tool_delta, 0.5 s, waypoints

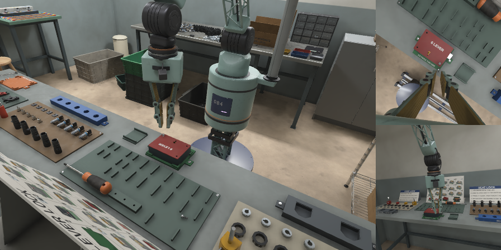R -62 455 698, 1 100 -2, -100 2 8, 16. Base. Camera 1386, 3 56 83, 100 -5 0

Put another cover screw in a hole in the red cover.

R499500532498498504500 B500500500
